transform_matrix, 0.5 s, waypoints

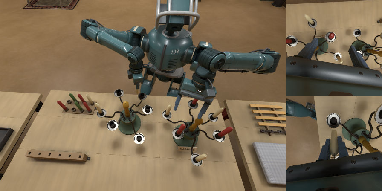R 356 -78 255, 0 0 -100, 83 56 0, 19. L 490 203 383, 42 0 -91, 1 -100 1, 85. Base. Camera 781 126 846, -52 -20 -83, -38 93 1
right matrix: -0.555 0.832 0.001 0.356 0.832 0.555 0.003 -0.078 0.002 0.002 -1.000 0.255; gripper: 0.019
left matrix: 0.906 0.014 0.424 0.490 0.017 -1.000 -0.003 0.203 0.424 0.010 -0.906 0.383; gripper: 0.085
base: 0.000 0.000 0.000

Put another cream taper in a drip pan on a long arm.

right matrix: -0.554 0.832 0.001 0.343 0.832 0.554 0.002 -0.051 0.002 0.002 -1.000 0.244; gripper: 0.000
left matrix: 0.906 0.015 0.424 0.490 0.018 -1.000 -0.003 0.203 0.423 0.010 -0.906 0.383
